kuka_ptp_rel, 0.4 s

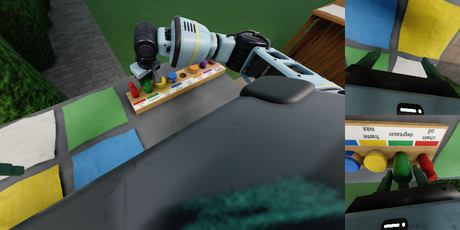R joints 103 34 -76 99 65 -85 49, 576 -135 897, 30 8 -95, -25 97 0, 54. L joints 118 74 -78 129 98 -99 56, 379 331 984, 0 0 -100, 1 100 0, 110. Torso joints 398. Base. Head -31 61. Camera 173 -34 1284, 42 -25 -87, -52 -85 0

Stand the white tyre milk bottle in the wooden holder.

R: PTP_REL {A1 2.52, A2 -0.20, A3 1.93, A4 0.33, A5 2.50, A6 -3.13, A7 -0.20}
